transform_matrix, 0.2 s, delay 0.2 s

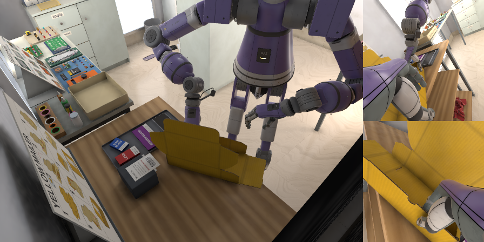R 333 -211 51, -1 0 -100, 98 18 -1, 0, tips 15 39 123, 19 52 125, 5 50 123, -12 47 121. L 266 32 126, 2 -24 -97, -11 96 -24, 48, tips 15 -15 124, 21 -78 125, 4 -78 125, -12 -79 122. Base. Camera 1012 45 883, -64 -30 -71, -35 93 -8
right matrix: -0.177 0.984 -0.012 0.333 0.984 0.177 0.000 -0.211 0.002 -0.012 -1.000 0.051; gripper: 0.000; thumb: 0.015 0.039 0.123; index: 0.019 0.052 0.125; middle: 0.005 0.050 0.123; ring: -0.012 0.047 0.121
left matrix: -0.994 -0.110 0.023 0.266 -0.112 0.964 -0.240 0.032 0.004 -0.241 -0.970 0.126; gripper: 0.048; thumb: 0.015 -0.015 0.124; index: 0.021 -0.078 0.125; middle: 0.004 -0.078 0.125; ring: -0.012 -0.079 0.122
base: 0.000 0.000 0.000

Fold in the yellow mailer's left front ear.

right matrix: -0.173 0.985 -0.019 0.332 0.985 0.173 -0.002 -0.212 0.001 -0.019 -1.000 0.045; thumb: 0.017 0.064 0.111; index: 0.019 0.034 0.117; middle: 0.005 0.048 0.122; ring: -0.011 0.044 0.119
left matrix: -0.995 -0.102 0.021 0.270 -0.105 0.965 -0.241 0.031 0.004 -0.241 -0.970 0.116; index: 0.021 -0.077 0.125
